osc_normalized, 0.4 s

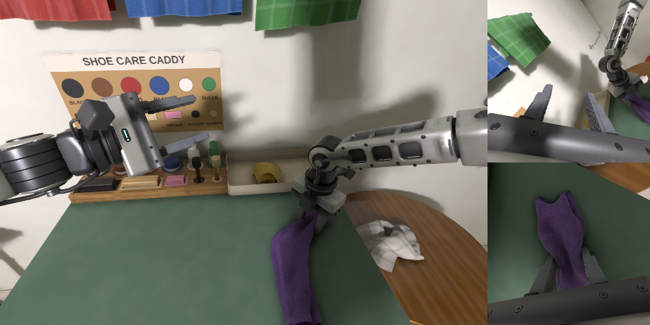R 492 -234 792, 0 0 -100, -85 -53 0, 39. L 488 19 1095, 46 -89 0, -52 -27 -81, 52. Base. Head -8 36. Camera 126 -12 1265, 80 -11 -59, -14 -99 0

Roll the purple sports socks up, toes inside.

[0.000, 0.000, 0.000, 0.000, 0.000, 0.000, 0.47, 0.000, 0.000, 0.000, 0.000, 0.000, 0.000, 0.05, 0.000, 0.000, 0.000, 0.000, 0.000]
